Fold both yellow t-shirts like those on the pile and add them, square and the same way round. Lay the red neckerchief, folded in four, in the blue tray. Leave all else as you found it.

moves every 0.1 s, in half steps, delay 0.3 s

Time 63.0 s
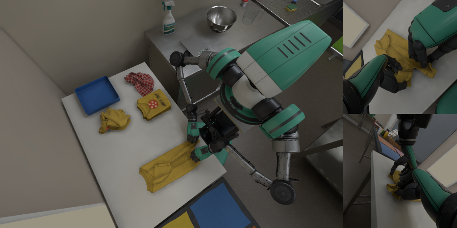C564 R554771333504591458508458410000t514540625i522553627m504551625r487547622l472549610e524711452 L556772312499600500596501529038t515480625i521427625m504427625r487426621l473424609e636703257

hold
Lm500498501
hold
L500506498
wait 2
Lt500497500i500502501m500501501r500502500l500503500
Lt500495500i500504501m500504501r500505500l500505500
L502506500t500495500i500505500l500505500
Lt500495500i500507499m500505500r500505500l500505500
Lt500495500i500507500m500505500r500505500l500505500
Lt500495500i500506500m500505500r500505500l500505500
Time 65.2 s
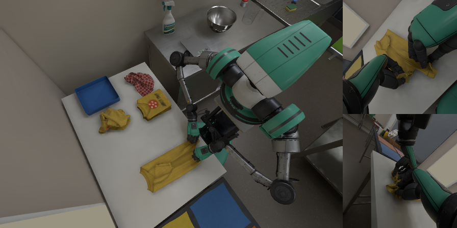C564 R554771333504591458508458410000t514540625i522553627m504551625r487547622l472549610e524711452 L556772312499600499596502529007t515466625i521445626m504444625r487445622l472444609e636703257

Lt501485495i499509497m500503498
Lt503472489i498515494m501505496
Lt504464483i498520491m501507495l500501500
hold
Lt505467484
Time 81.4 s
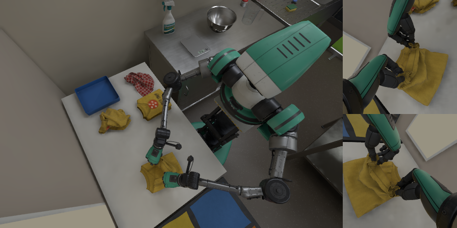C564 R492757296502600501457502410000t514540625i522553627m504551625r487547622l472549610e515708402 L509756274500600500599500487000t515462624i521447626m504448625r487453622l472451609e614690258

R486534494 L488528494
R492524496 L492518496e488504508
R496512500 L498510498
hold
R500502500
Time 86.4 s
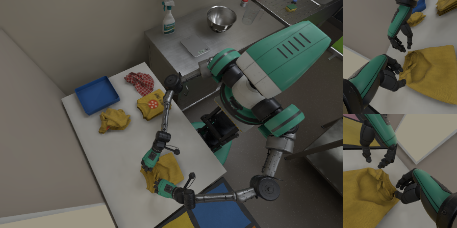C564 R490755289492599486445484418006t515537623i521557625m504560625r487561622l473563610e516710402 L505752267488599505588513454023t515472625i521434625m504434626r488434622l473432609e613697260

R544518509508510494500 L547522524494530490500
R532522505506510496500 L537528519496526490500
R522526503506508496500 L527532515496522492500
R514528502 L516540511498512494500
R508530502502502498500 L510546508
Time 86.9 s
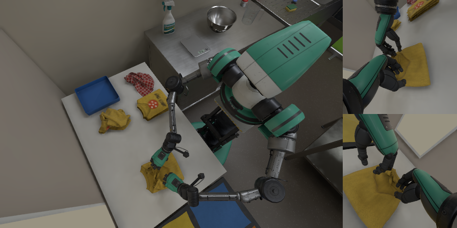C564 R502759292496600493436492423012t515533625i521560625m504561625r487561622l473563610e518713401 L518757273498600501573503432023t515472625i521434625m504434626r488434622l473432609e617697259

R504528502 L506542504
R502522500 L504532502500500500500
L502516500
L500506500
hold
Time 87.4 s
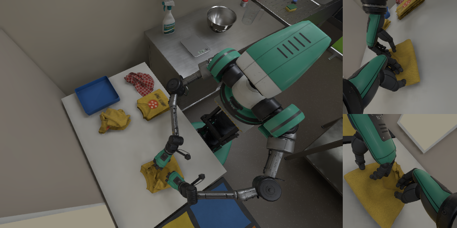C564 R504766292497600495435494425012t515533625i521560625m504561625r487561622l473563610e519716400 L521768274500600500570500428023t515472625i521434625m504434626r488434622l473432609e616701260

R500500502
hold
hold
hold
L500500500
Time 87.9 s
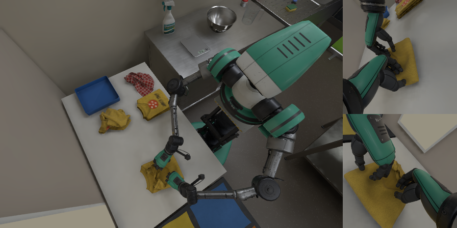C564 R504766292497600495435494425012t515533625i521560625m504561625r487561622l473563610e520716400 L520769274500600500570500428023t515472625i521434625m504434626r488434622l473432609e616701260

L500504500
L500506502
L500506502
L500506500
L500506500
L500506500
hold
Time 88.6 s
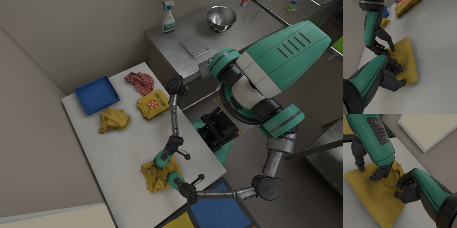C564 R504766292497600495435494425012t515533625i521560625m504561625r487561622l473563610e520716400 L520770274500600500570500428023t515472625i521434625m504435625r488434622l473432609e616702261

L502504500m500499500
Lt499500500
L500506500
hold
Li501499500
Lm500498501
Lr499499500
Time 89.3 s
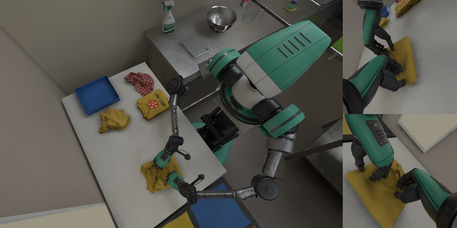C564 R504766292497600495435494425012t515533625i521560625m504561625r487561622l473563610e520716400 L520771274500600500570500428023t515472624i521435625m504435625r488434622l473432609e616702261

hold
R500500498 L502504500
R498508498 L502506500
R496514496500500502500 Li500498501
R490520496 Li499498501
R484520493 Lm500498502r501499500
R478514489e502494486 Lm500497502
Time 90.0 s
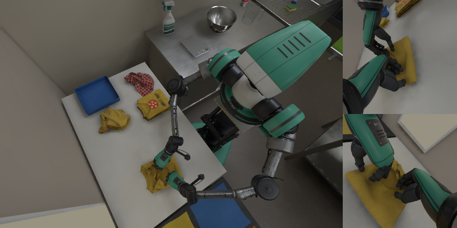C564 R504768292497600495435494425012t515533625i521560625m504561625r487561622l473563610e520716400 L520771274500600500570500428023t515472624i522435625m504435625r487434622l473432609e616702261

R471508485e499488482 Li500499500
R467502483 Lr500501500
R467502483498500500500
R467502483
R467502483496500502500t499500499
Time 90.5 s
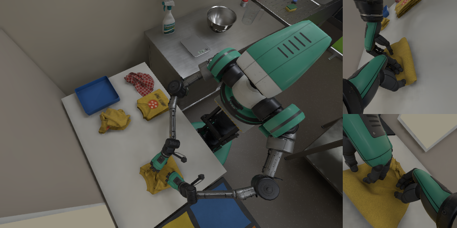C564 R498771289496600495435494424012t515533625i521560625m504561625r487561622l473563610e521715396 L520771274500600500570500428023t515472624i521434626m504435625r488433621l473432609e616702261

R467502483496500504500
R467502485i500501500
R467500483498500504500 Li501500500
R467500485496500504500 Lt500500499
R469502485t500503499i500499500r500495500l500496500 Lm500497501
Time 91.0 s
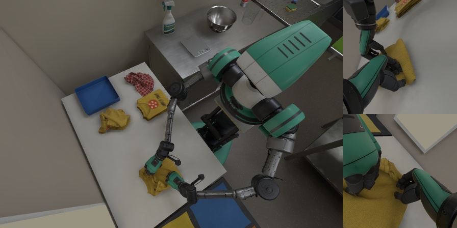C564 R491772285495600493435492424013t515532624i521560625m504561625r487561622l473563610e522714392 L520771274500600500570500428023t515472624i521434626m504434626r488434621l473432609e616702261

R469502485496502502500t501507498i500496499m500499499l500495500
R467500483496502504500t501511497i500494498m500498499r500496500
R467498483494500504500t501510497 Lt500501500m500499500r500501500l500502500
R467494483494500506500t500506498m500499500 Lt501497500i500503500m500501500r500506500l500506500
R471492485494500506500t500501500m500499500r500499500 Lt501492498i499506498m500503499
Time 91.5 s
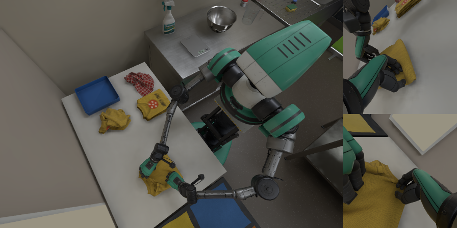C564 R482772280492599490435488425004t516539622i521556624m504559624r487556622l473558610e524712384 L520771274500600500570500428023t515472623i521434625m504434625r488434621l473432609e616702261

R482486491494502506500t500499501i500500501l500499500 L502508500t501489497i499507498m500503499
R494480496t499490503i500506502m500502501r500505500l500505500 Lt500493499l500502500
R500474500498502502500 Lt500498500i500502500
R504468500498502502500i500504501m500502501 Lt500501501m500500501r500501500
R506466500498504500500 Lt500502501m500501501r500502500l500501500
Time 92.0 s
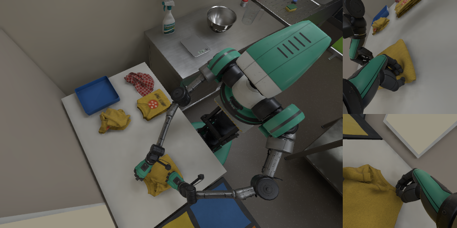C564 R476769277488598486435482426002t515540622i521557625m504558624r487557622l473559610e525710381 L520771274500600500570501428011t516464622i520439624m504438624r488440621l472438609e616703261

R504468502e486488512 Lt500503501i500500501l500502500
R504474502500502500500 L502508498t500503501r500502500
R504482502
R502490500 Lr500502500l500501500
L504508498m500500501l500501500
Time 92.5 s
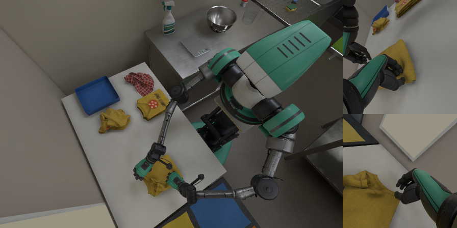C564 R477761277487598485433480428012t515533624i521561626m504560625r487561622l473563610e522708384 L520771275500600500570501428013t515467623i521439625m504439624r488442621l472440609e616703261

R500500498500500500500 Lt500502501
hold
Ll500501500
Lm500501500r500501500
R500500500t500497500i500503500m500503500r500504500l500503500 Lt500498500i500501500
R498498508500494500500t500491500i500509500m500509500r500509500l500508500 L504500498t500494498i500503499m500502500
R497494516502486500500m500509500r500509500l500508500 L504490496498498498500t501489497i500506499m500504500r500501500l500501500
R497488528502478498500l500506500 L504478496498496500500t501489497i500506498m500504499
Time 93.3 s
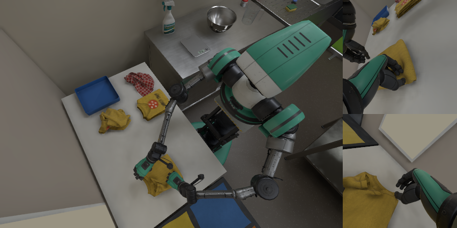C564 R477760277487598485433480428013t515533624i521561626m504560625r487561622l473563610e522708385 L520771275500600500570501428014t515469624i521439625m504439625r488444622l472442609e616703261

R497484534502472498500 L502466496500494500500t501493498r500501500
R499486538502470498500 L502462496500494500500t500499500i500502500m500501500r500502500l500502500
R503488536502470498500 L502468496500492500500t500501500i500501500
R507490530502470498500 L500476498500492500500t499503501i500500501
R513494524502470498500 L500480500500490500500r500501500
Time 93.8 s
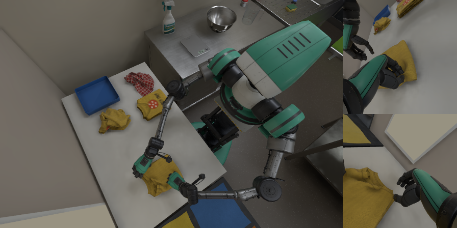C564 R476758283490598485447482417030t515524624i521570626m504570625r487571622l473572610e517707394 L521766274500600500572500430001t516459622i521444624m504443624r488445622l472443609e618700259

R517498519504470498500 L498486498500484500500t500503501
R521500517506470498500 L496490496502478502500t500505502i500496500m500496501r500492500l500494500
R523500517506470498500 L494492496502476502500
R516500511504480498500 L496496498500484502500l500494500
Lt500501500
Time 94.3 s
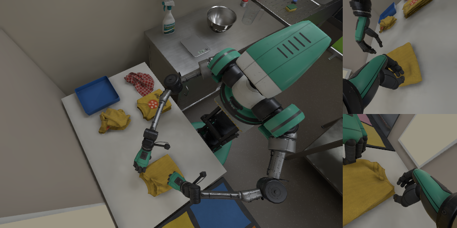C564 R479756290495599485471484406031t515524624i521570626m504570625r487571622l473572610e515706401 L521760273500600500579500439005t515463623i521443625m504443625r488447622l472445609e621698258

hold
R500500500500500500500
R500502500
R500504500
R500506500
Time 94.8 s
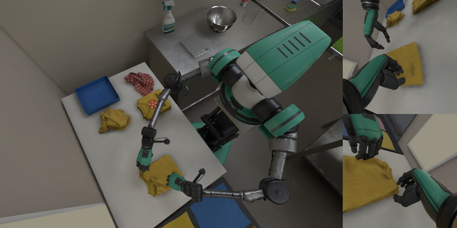C564 R482756292498599487482486403031t515524624i521570626m504570625r487571622l473572610e514706402 L520760273499600500585501447013t515467624i521440625m504439625r488439622l472438609e622697257

R500506500
R500508498
R500508498
R500508500
R500506500
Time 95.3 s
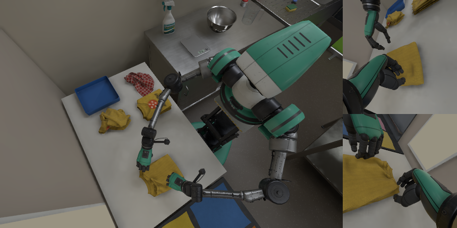C564 R482757292498599487482486403031t515524624i521570626m504570625r487571622l473572610e515707402 L520760272499600500584501446013t515467624i521440625m504439625r488439622l472438609e622697257

R500506500
R500506500
R500506500
R500506498
hold
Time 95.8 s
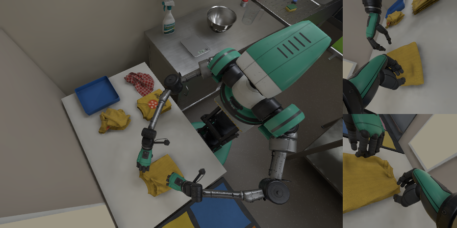C564 R482760292498599487482486403031t515524624i521570626m504570625r487571622l473572610e515708401 L520760273499600500584501446013t515467624i521440625m504439625r488439622l472438609e622697257

R500502500
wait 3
R500500500
R500504500
hold
R502504500
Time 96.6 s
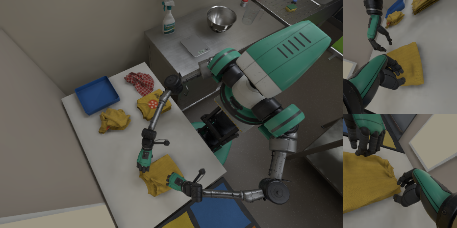C564 R482761291498599487482486403031t515524624i521570626m504570625r487571622l473572610e516708400 L520760273499600500584501446013t515467624i521440625m504439625r488439622l472438609e622697257

hold
R504500502500496500500 L498498500500496500500
R510496508502490500500 L496494498500490500500
R518494513504482500500 L492492494502484502500
R525494519504476500500 L488490492502478502500
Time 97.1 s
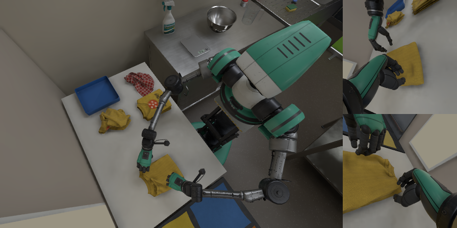C564 R482762291498599487482486403031t515524624i521570626m504570625r487571622l473572610e516708400 L520760272499600500585501447013t515467624i521440625m504439625r488439622l472438609e622697257

R529496521506472498500 L486492492500474502500
R531496519506470498500 L484492495500474504500
R531496517506470498500 L486496494502474504500
R529498517506470500500 L486498494502472502500
R531500515508472500500 L486500496500472502500
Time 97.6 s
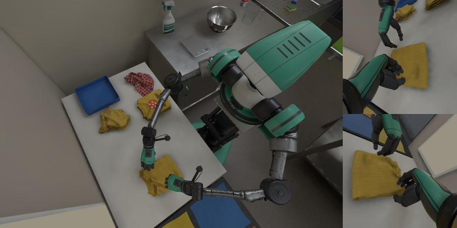C564 R488760296501600490504490401031t515524624i521570626m504570625r487571622l473572610e515709403 L516758271497600501594504465013t515467624i521440625m504439625r488439622l472438609e623696257

R534502511508474500500 L484502501500470502500
R536506509506474500500 L484506503500470500500
R536510507506474502500 L482510507498470500500e482496505
R532512503506476502500 L482514509498470500500e480498507
R526514501506476502500 L484514507500468500500
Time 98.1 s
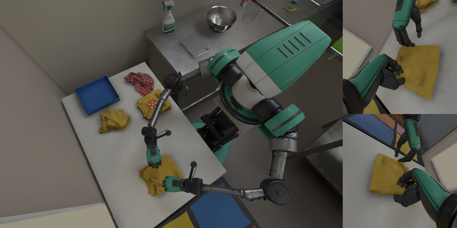C564 R497761300502600496529496405031t515524624i521570626m504570625r487571622l473572610e515709403 L512758270495600501599505491013t515467624i521440625m504439625r488439622l472438609e621695257

R518524501504482500500 L488516504500476500500
R510534502502492500500 L492516502
R504536502 L496516502
R500532502 L498512502
R500522502 L500508500
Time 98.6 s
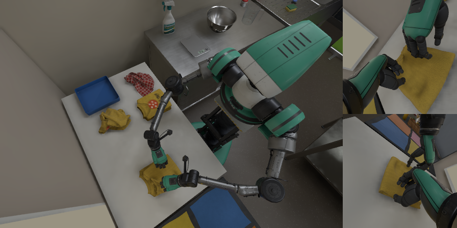C564 R503767301501600500546500411031t515524624i521570626m504570625r487571622l473572610e517710399 L508762271495600499599505512013t515467624i521440625m504439625r488439622l472438609e617696259

hold
L500500500500498500500
hold
R500500500
hold
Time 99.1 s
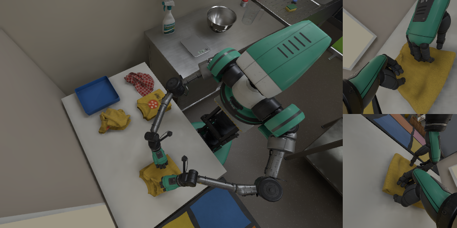C564 R503771301501600500545500411031t515524624i521570626m504570625r487571622l473572610e518712399 L508764271495600499599505512013t515467624i521440625m504439625r488439622l472438609e616697259

hold
R500504500
R500506500
R502506500
R502506500
R500506500
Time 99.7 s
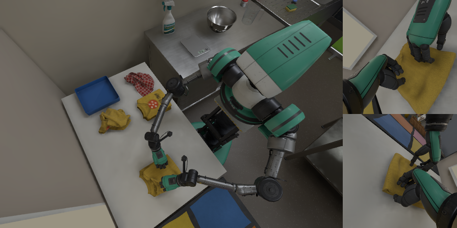C564 R503772301501600500545500411031t515524624i521570626m504570625r487571622l473572610e518712399 L508764272495600499599505513013t515467624i521440625m504439625r488439622l472438609e616697259

hold
R500504502
R500506502
Ri500501500
R500506502m500501501
R500508502
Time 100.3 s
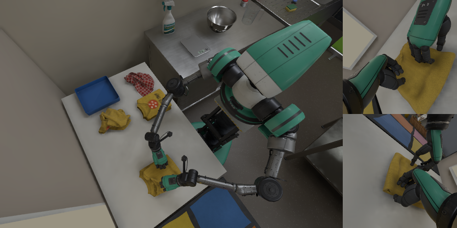C564 R503773301501600500545499411030t515524624i521569625m504570625r487571622l473572610e519713399 L508764272495600499599505513013t515467624i521440625m504439625r488439622l472438609e616697259

hold
Ri499501500
hold
Ri500502500
hold
L500506498
Ri500502501 L498514498
R500508502 L494520496500502500500
Rm500502501 L488522492
L480518489
